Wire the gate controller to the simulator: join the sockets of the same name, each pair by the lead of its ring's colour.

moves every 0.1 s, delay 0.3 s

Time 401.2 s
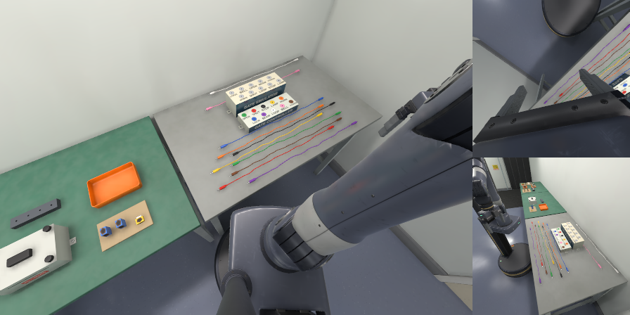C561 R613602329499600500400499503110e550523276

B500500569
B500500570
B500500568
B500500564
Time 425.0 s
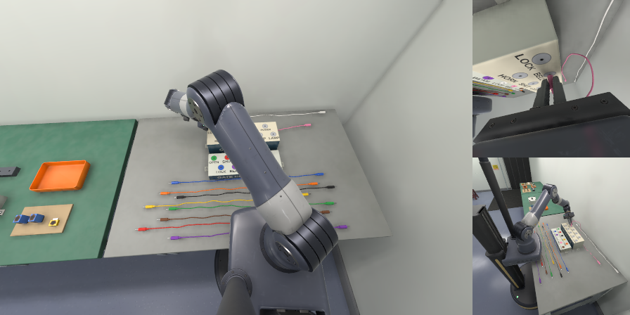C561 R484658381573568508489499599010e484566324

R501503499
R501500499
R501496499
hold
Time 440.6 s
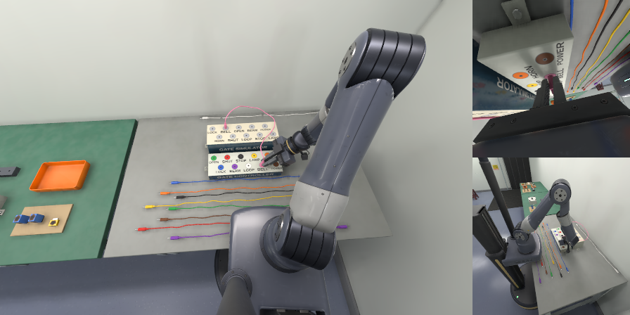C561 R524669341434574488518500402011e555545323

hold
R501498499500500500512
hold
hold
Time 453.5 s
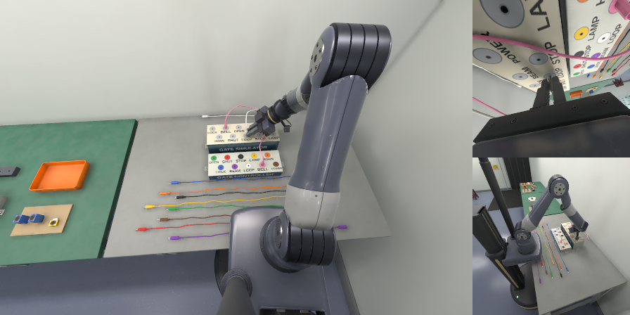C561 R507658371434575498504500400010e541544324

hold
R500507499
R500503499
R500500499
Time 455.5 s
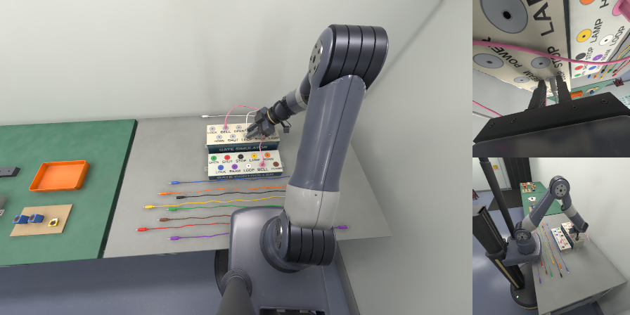C561 R507659371434575498504500400023e541544325

R507465501500504498500
R505467503500509496500
R499478506500513495500
R494491507499515494500
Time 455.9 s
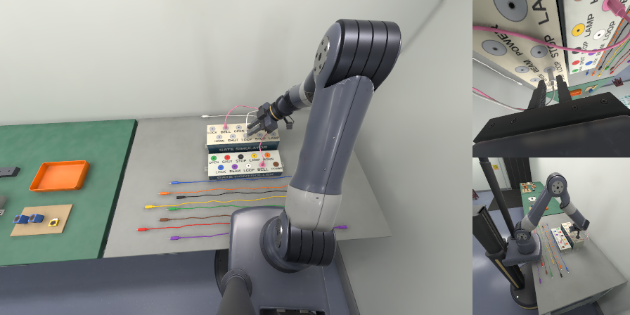C561 R509649371435576499501500400023e541539318

R493496508498517492500
R493496508498517492500
R493496508498517493500
R494497508498518493500
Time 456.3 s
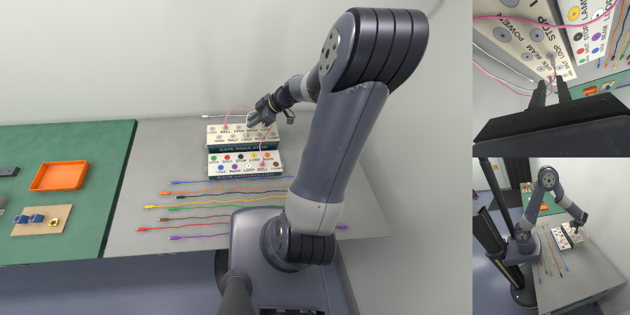C561 R508643375444582511479500402023e537533309

R494497507497518493500
R494497507496517493500
R494498507496517493500
R494498506496518493500
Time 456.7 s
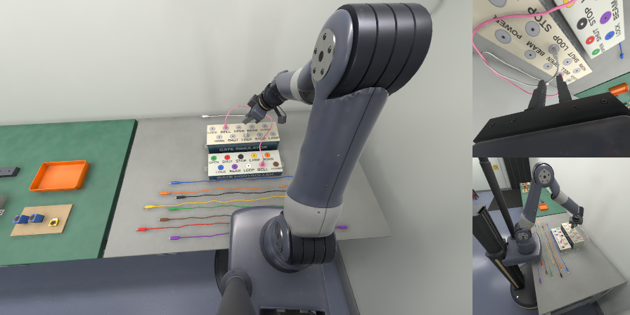C561 R505642378458588521454500411023e533531305

R494498505495518494500
R494499505494518495503
R494499506494518495500
R493499506494517495505
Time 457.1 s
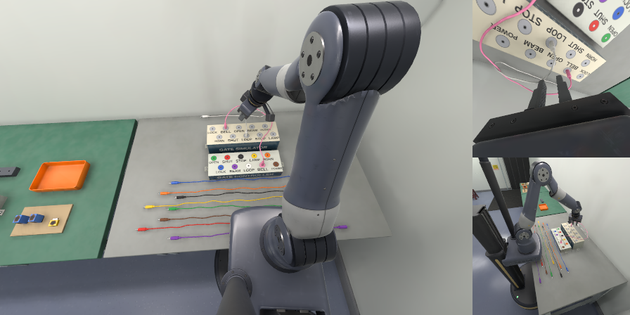C561 R502641381473593524433500426023e528530304

R493500505494518496500
R494500504494518496503
R494500504493517496500
R493500504492517497504
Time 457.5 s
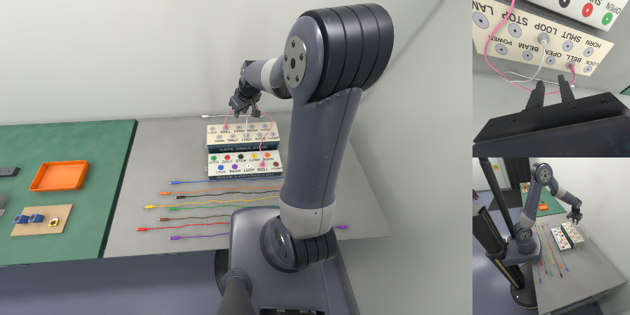C561 R499641384487597521416500446030e524532306

R492500504492518498500
R493500504493518498503
R492499504493517499500
R492499503492517499504
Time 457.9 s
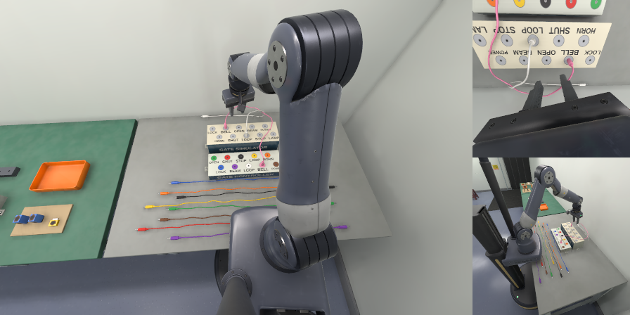C561 R496641386495599513406500467037e521535310

R492500503492518499500
R492500504492517500503
R492499504493517501500
R491499504493517501504
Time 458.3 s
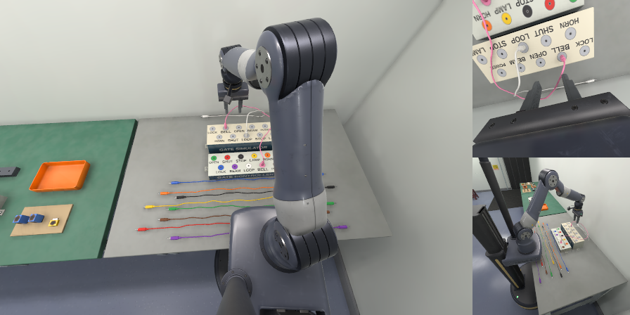C561 R492641388500600500400500497044e516541317

R491499503492517502500
R491499503492517503503
R491499504493517503500
R490499504493517503504
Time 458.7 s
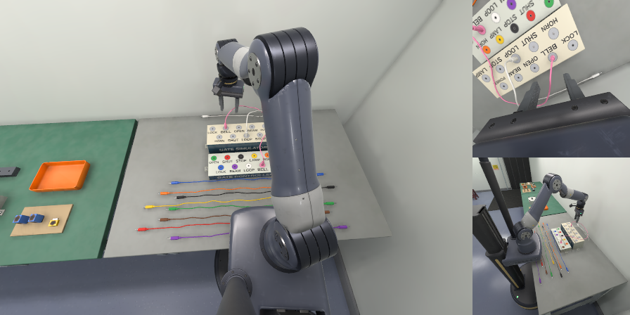C561 R488641390498600490402500520051e514545322

R490499504493517504500
R490499504494517504503
R490499504494517504500
R489498505494517505504
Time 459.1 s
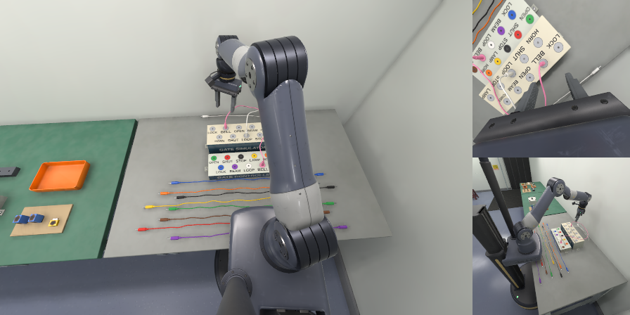C561 R483641392489597479412500548058e514552329

R489498505494517506500
R490499505494517506503
R490501505495517506500
R489501506496517507504
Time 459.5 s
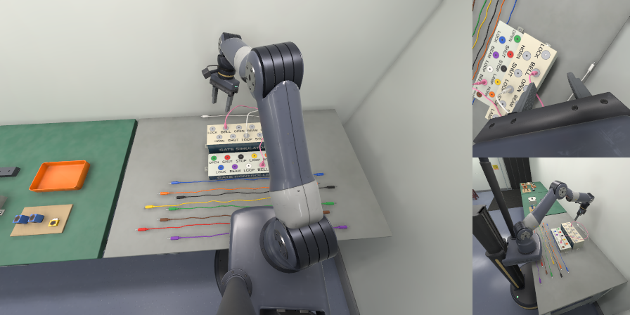C561 R477641395476594475428500569065e514556332

R488504506496517507500
R489506506496517507503
R489509507497517507500
R489510507498517508504
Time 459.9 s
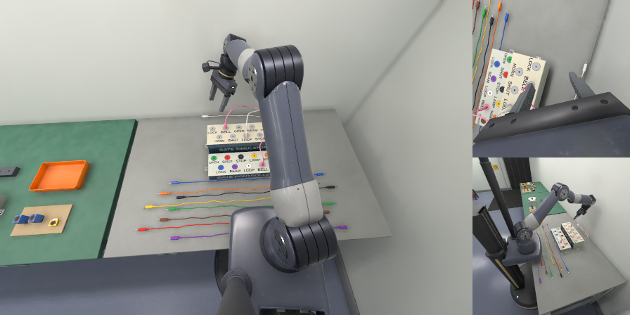C561 R473641397463590476445500584072e515558334

R489513507498517508500
R490516507498518508503
R490518508499517508500
R490519508499517508503
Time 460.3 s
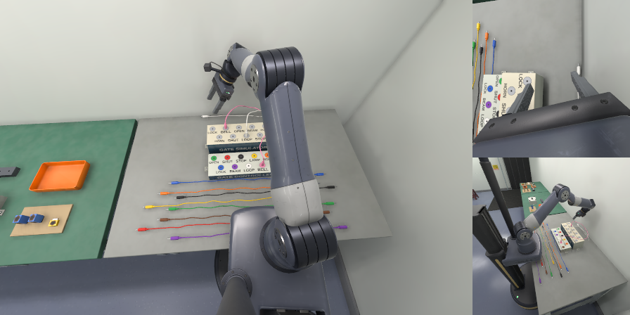C561 R467647401446583484472500596079e517560336

R490520508500517508500
R490521508501517508504
R490521508501517508500
R490521508501516508500
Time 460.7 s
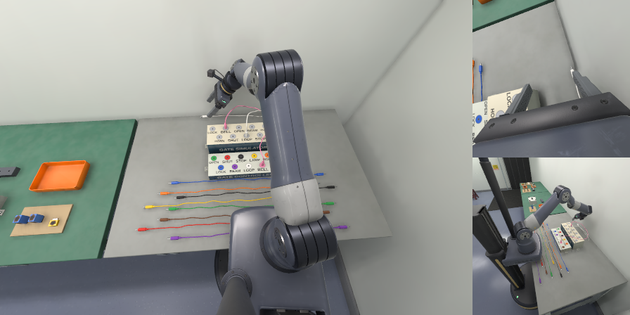C561 R462656405434575499498500600085e517562338

R492522507501512506500
R494523504501508503500
R495517502501504502500
R497511500
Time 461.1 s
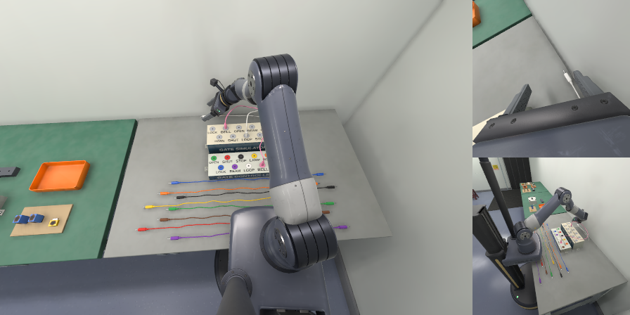C561 R458666409428568515521500598089e515567340

R499505500
R500503499
hold
hold
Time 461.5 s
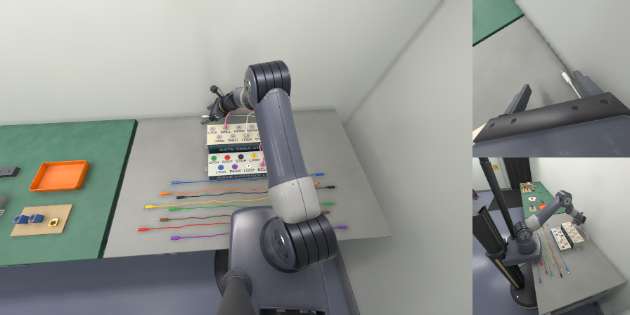C561 R456672409428567518525500597089e514571342

hold
hold
R495506503500499500495
R490513505
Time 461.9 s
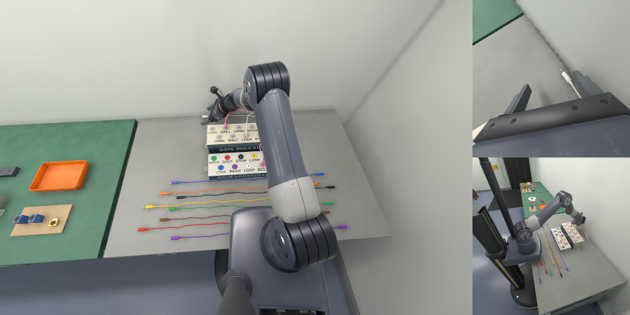C561 R456673409428567518525500597089e514571342

R489517505500498500500
R491516504
R494514502
R497509500
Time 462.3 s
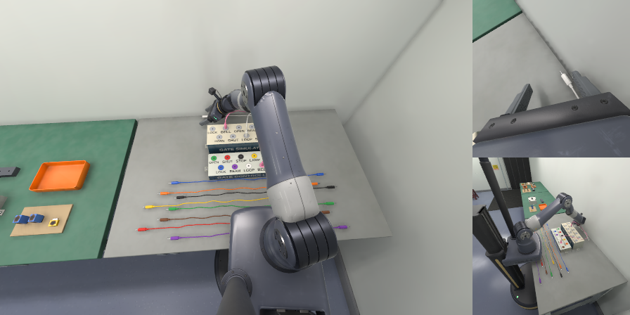C561 R453677411428567517524500597084e512575343

R499505499
hold
hold
R501498500500500500460
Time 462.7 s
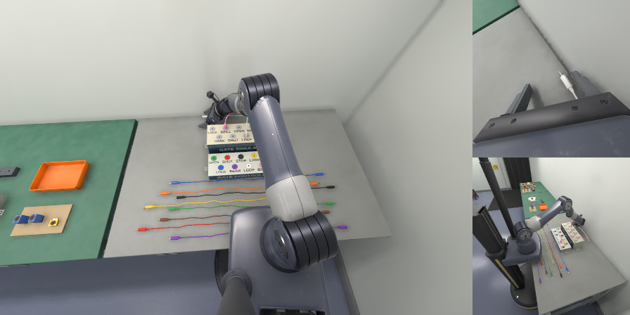C561 R451682412428567517522500597084e510581346

R501498500500500500460
R501499499501500500460
R501499499500500500460
R501498499500500500460
R501499499500500500460
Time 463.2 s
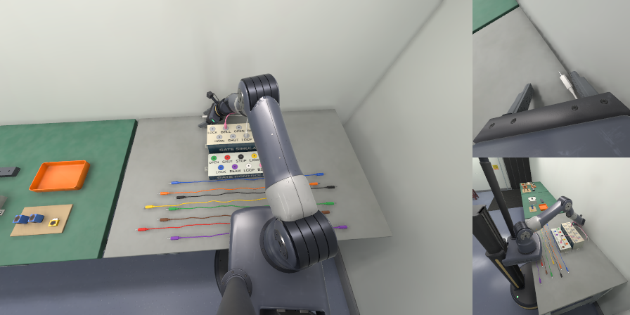C561 R451683412428567517523500597069e510582346

R501499499500500500460
R501499499500500500462
hold
hold
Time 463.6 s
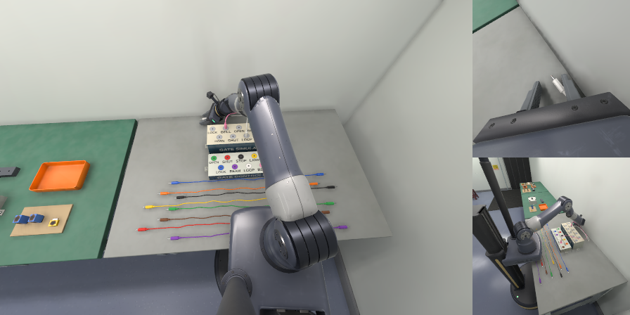C561 R451683412428567517523500597033e510582346

hold
hold
hold
hold
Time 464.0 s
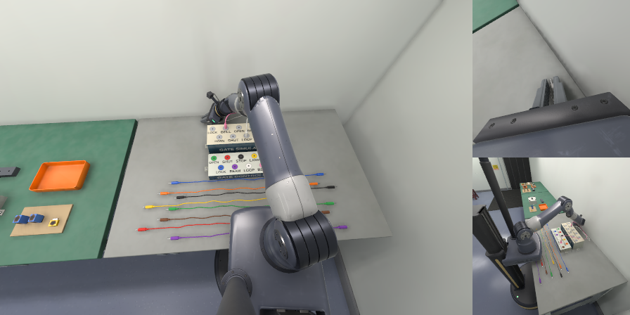C561 R451683412428567517522500597011e510582346

hold
hold
R500499499500500500515
hold
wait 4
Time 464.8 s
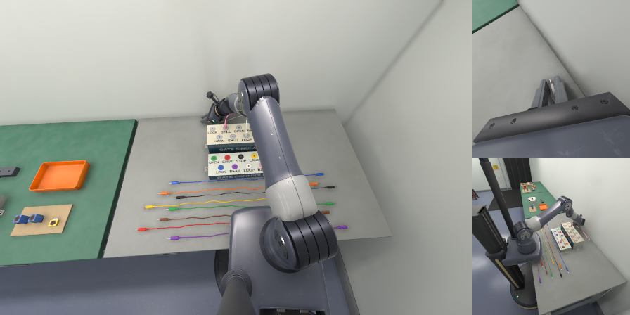C561 R451683412428567517522500597024e510582346

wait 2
R503487499501500501511
R506477497501500501540
R511477495500500500540
R514485493499500500540
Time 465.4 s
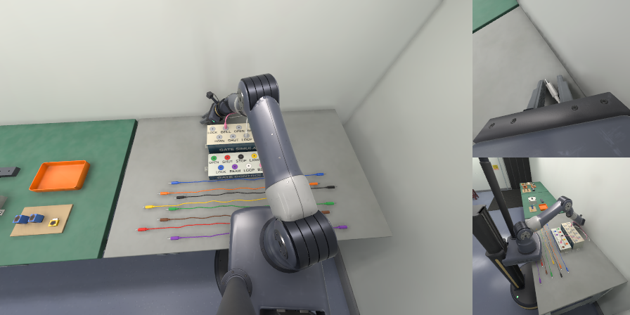C561 R451683412428567517523500597026e510582346

R512490494500500500537
R508494496500500500532
R505496497
R504498498
